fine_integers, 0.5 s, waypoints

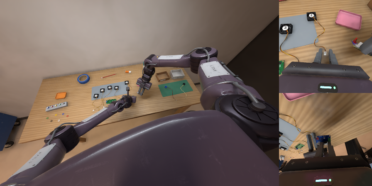R 474 -198 91, -23 44 -87, -80 -59 -8, 14. L 517 -126 16, 55 -33 -77, -52 -86 0, 22. Camera 119 -30 756, 47 -21 -86, -41 -91 0
47423,-19760,9092,-24909,12291,5960,1396,51689,-12647,1590,26970,-7508,9703,2173

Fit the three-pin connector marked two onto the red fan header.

47427,-19764,9095,-24908,12286,5962,41,51729,-12611,1590,26965,-7506,9713,0
